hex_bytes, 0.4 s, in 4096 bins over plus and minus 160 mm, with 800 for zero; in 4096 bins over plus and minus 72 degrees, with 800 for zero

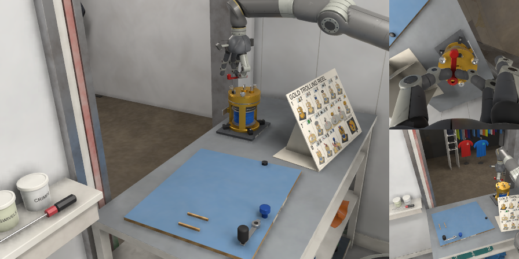R 166 463 1541, 0 100 0, -35 0 94, 5, tips 0 -16 158, 30 99 175, 0 11 160, -30 106 171. Base. Camera 1522, -2 41 91, 100 4 0

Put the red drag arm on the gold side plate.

7908AF9248028017E9FFF800800800800800800800800800800800800800800800
